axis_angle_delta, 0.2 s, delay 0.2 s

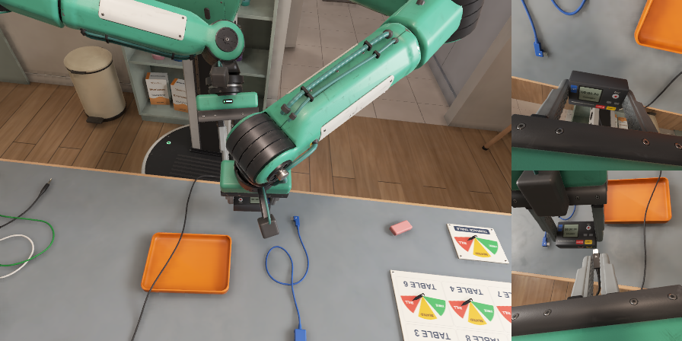R 519 217 112, 61 22 -76, 34 -94 0, 10. L 573 270 70, -29 -5 -95, 17 -98 -1, 70. Camera 929 300 569, -65 -5 -76, -16 98 7

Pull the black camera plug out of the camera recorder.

right position: 0.0 0.0 0.0; rotation: 0.70 -0.69 0.20 0.1; gripper: 0.0
left position: -1.1 0.9 -5.0; rotation: -0.02 0.02 -1.00 9.0; gripper: 6.0
